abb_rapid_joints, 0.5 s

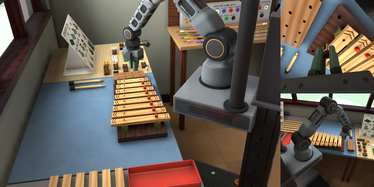R joints 9 42 100 0 37 87, 527 -71 135, 1 0 -100, -99 11 -1, 12. Torso joints 573. Base. Camera -232 1101 805, 45 -73 -52, -86 -50 -5
MoveAbsJ [8.7,41.7,100.5,0.0,37.2,87.4], vmax, fine, tool0;
g_MoveTo 12.3;
Set_torso [572.9];
Set_base [0.0,0.0,0.0];

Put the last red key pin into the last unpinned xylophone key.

MoveAbsJ [7.9,37.5,111.3,0.0,30.9,88.2], vmax, fine, tool0;
g_MoveTo 0.3;
